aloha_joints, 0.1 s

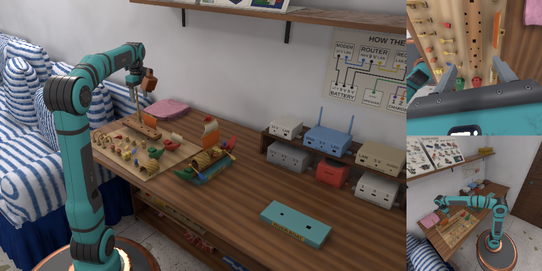R joints -32 0 95 0 85 113, 565 319 1005, 0 0 -100, 99 17 0, 74. Base. Camera -299 -938 1609, 63 61 -48, 69 -73 -1
[-0.565, -0.002, 1.661, -0.002, 1.482, 1.966, 0.67, 0.000, 0.000, 0.000]

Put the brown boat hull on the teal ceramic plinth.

[-0.575, 0.016, 1.768, 0.006, 1.354, 2.114, 0.67, 0.000, 0.000, 0.000]
